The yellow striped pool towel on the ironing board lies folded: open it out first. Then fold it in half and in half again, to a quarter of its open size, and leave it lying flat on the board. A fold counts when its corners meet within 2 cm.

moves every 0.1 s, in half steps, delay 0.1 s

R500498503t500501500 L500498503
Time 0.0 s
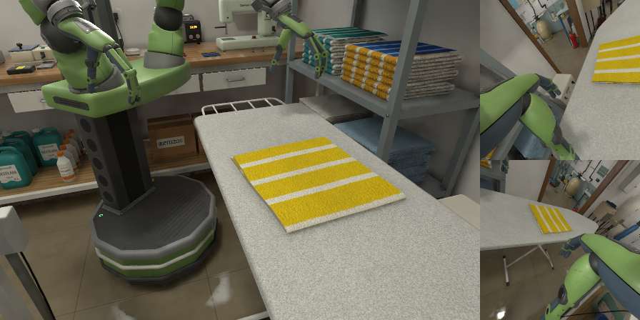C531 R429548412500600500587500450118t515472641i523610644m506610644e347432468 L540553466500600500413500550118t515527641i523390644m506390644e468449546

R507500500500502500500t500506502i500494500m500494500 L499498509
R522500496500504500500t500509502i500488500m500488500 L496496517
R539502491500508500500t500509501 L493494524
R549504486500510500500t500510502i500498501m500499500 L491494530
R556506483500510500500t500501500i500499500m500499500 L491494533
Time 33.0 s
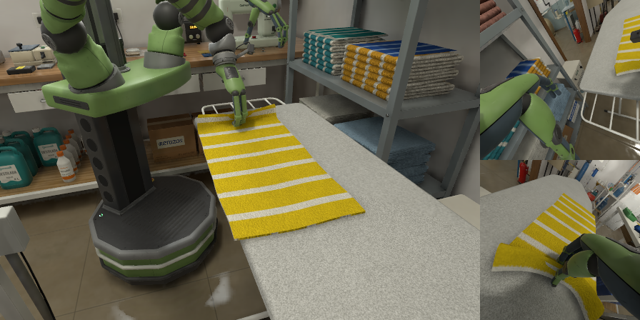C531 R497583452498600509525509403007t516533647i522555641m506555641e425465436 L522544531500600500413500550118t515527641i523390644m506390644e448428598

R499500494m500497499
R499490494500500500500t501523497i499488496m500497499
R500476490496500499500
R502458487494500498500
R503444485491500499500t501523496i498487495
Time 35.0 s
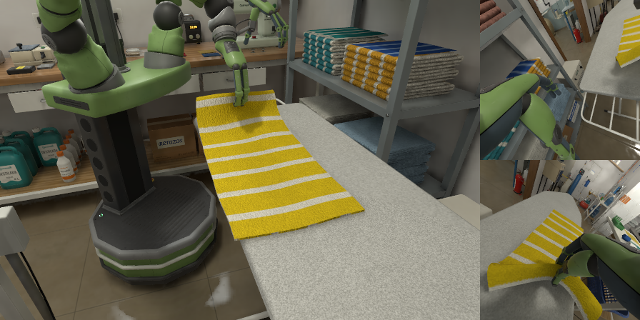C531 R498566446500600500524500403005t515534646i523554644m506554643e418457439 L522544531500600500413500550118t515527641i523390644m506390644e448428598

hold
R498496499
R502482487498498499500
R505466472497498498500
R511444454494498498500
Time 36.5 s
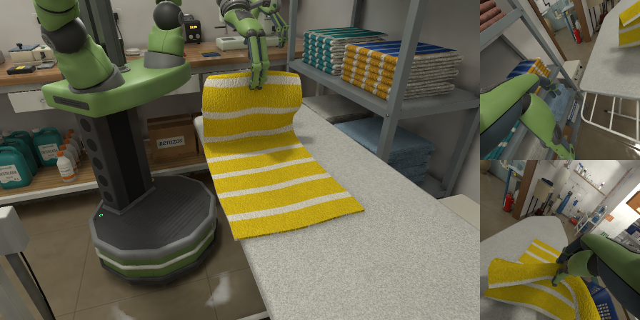C531 R509545407505598479525478406005t515535646i523555644m506555643e412456436 L522544531500600500413500550118t515527641i523390644m506390644e448428597

R527538382474498491500
R527552389474498491500
R525562400476498493500i497483493
R520570413477500494500
R516576426479500495500
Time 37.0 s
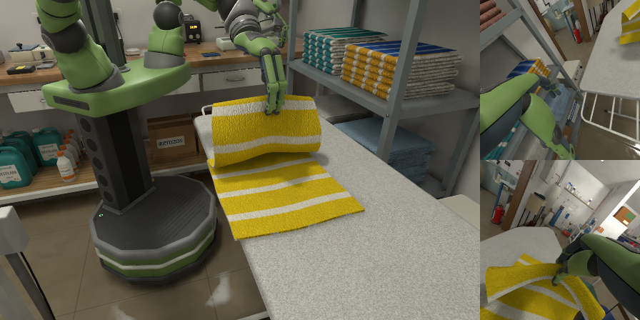C531 R515554384510592463524462411005t515535646i523555644m506555643e419466431 L522544531500600500413500550118t515527641i523390644m506390644e448428598

R514578436482500494500e540570472
R513578448483500496500
R508570457488500496500
R506560470
R505550479494500498500i497482492m500492496
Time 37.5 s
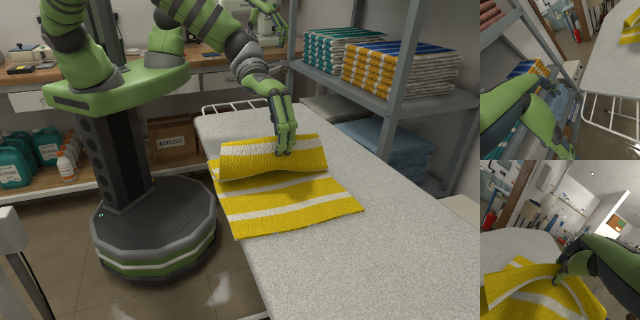C531 R518568372512588453522452415005t515535646i523555645m506555644e426478427 L522544531500600500413500550118t515527641i523390644m506390644e448428598

R502546487
R501544491
R500538493t502524496
R500526497504500501500t501516498i498487494m500494497
R499512502509500501500t500503500i499494497m500497499
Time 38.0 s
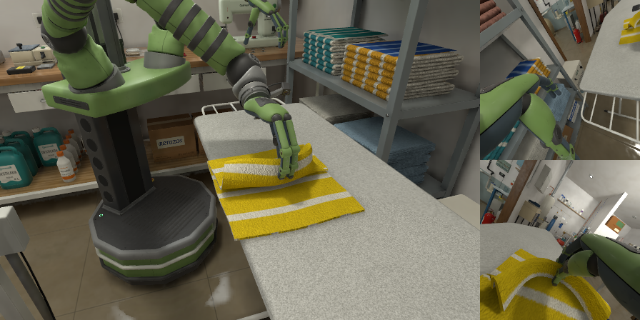C531 R519577369512587451522450416005t515535646i523555645m506555644e429484425 L522544531500600500413500550118t515527641i523390644m506390644e448428598

R497504505513500502500t500488501i500504499m500504500
R498498506515498503500t500492500i500499499m500499500
R497496505517500504500t500486500i500505500m500505500
R498492506518500506500t500493500i500502500m500502500
R498492503518500506500t500491500i500507500m500507500
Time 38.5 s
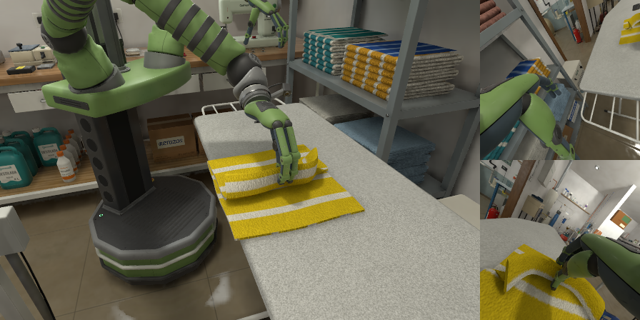C531 R519579370511591460523458412019t515524646i523558644m506558644e427483424 L522544531500600500413500550118t515527641i523390644m506390644e448428598

R498492503519500504500t500498500i500502500m500502500
R498492503518500503500t500494500i500507500m500507500
R499492504515500503500t500498500i500503500m500503500
R498492506513500502500t500492500i500508500m500508500
R498492506512498504500t500498500i500502500m500502500
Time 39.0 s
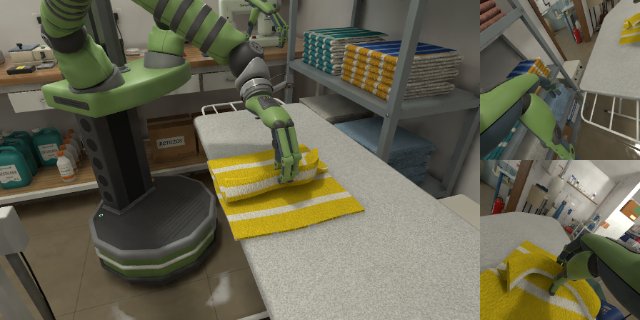C531 R519578371508595470524469408033t515517647i523565644m506565644e425482423 L522544531500600500413500550118t515527641i523390644m506390644e448428598

R498492506510498503500t500493500i500507500m500506500
R498494503509500501500t500497500i500502500m500502500
R498494503t500492499i500508500m500507500
R497492500t500497500i500502500m500502500
R498488499498500499500t500493499i500507500m500507500
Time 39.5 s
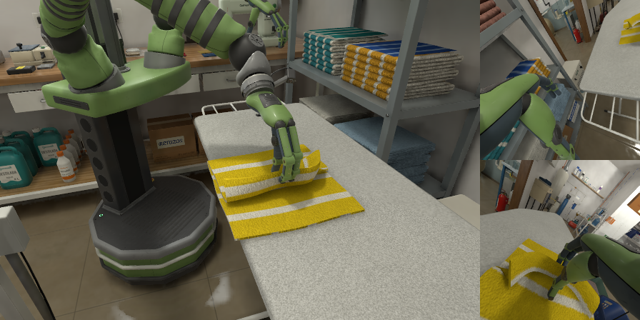C531 R518577372506597476525476406050t515509646i523573644m506573644e424482423 L522544531500600500413500550118t515527641i523390644m506390644e448428598

R501484496496500499500t500497500i500502500m500503500
R500480493491500499500t500493499i500507500m500508500
R503476490487500498500t500497500i500502500m500502500
R501472488481500496500t500493499i500507500m500507500
R501470491477500494500t501493499i500507500m500506500
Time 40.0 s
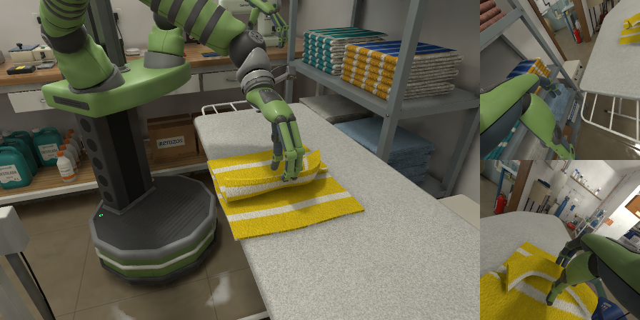C531 R519574370507596472524471407063t514502646i523580644m506580644e425480424 L522544531500600500413500550118t515527641i523390644m506390644e448428598

R501470496473500493500
R501472498473500493500t500497499
R498480499479500495500t500499499
hold
hold
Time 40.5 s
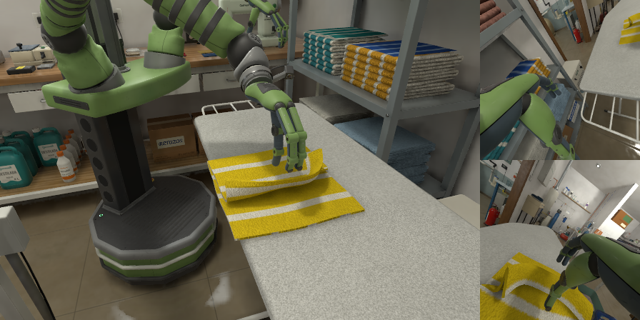C531 R519569368511590457523456413076t515495644i523586644m506586644e426478426 L522544531500600500413500550118t515527641i523390644m506390644e448428598

hold
hold
hold
R499498502
hold
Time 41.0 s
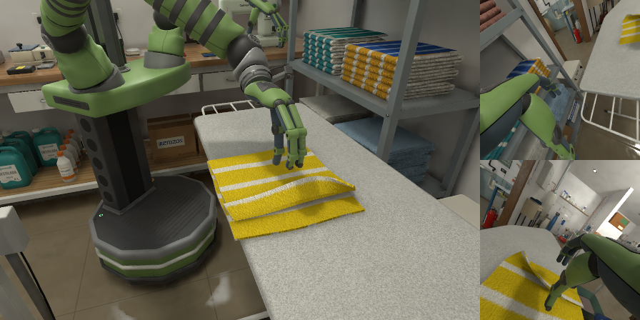C531 R519568368511589456523455414076t515495644i523586644m506586644e426478426 L522544531500600500413500550118t515527641i523390644m506390644e448428598

hold
hold
hold
hold
hold
